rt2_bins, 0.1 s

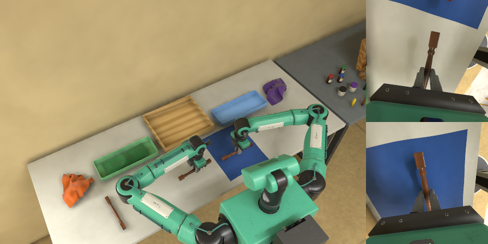R 494 -191 44, 0 0 -100, -100 -6 0, 16. L 485 79 76, 0 1 -100, -99 -12 -1, 16. Base. Camera -326 536 1566, 58 -28 -77, -46 -89 -2

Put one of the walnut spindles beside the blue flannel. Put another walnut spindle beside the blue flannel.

0 128 127 123 128 128 128 255 128 124 128 128 128 125 255 128 128 128
